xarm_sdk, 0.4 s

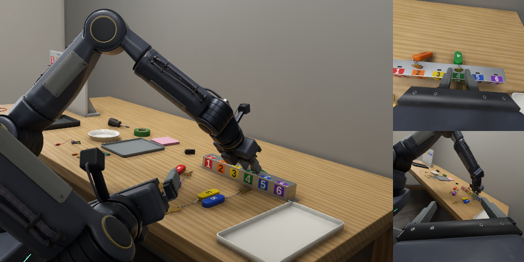R 450 -47 151, -8 99 -7, 90 10 43, 110. L 619 420 56, 43 58 -69, 81 -59 0, 30. Camera 626 -637 405, -15 96 -24, 98 17 6
right.set_servo_cartesian([449.9, -47.5, 151.0, 99.2, -64.1, 176.2])
right.set_gripper_position(850)
left.set_servo_cartesian([618.8, 419.6, 55.5, -180.0, -46.2, 53.9])
left.set_gripper_position(233)

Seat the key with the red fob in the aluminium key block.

right.set_servo_cartesian([450.1, -47.5, 150.9, 99.2, -64.0, 176.2])
left.set_servo_cartesian([609.4, 411.2, 74.9, -180.7, -45.0, 54.6])
